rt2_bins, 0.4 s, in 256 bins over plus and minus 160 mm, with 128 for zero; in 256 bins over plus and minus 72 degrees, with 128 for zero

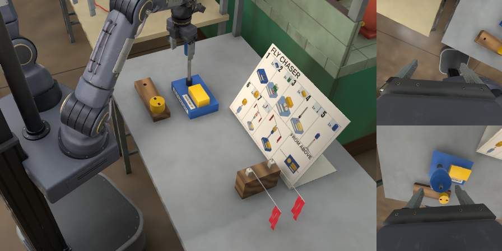R 530 -109 218, 0 0 -100, -1 -100 0, 80. L 382 280 292, 0 0 -100, 0 -100 0, 110. Base. Camera -291 -984 1109, 48 49 -73, 72 -69 1

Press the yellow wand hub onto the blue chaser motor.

0 78 123 98 128 128 186 71 128 128 128 128 128 128 0 128 128 128
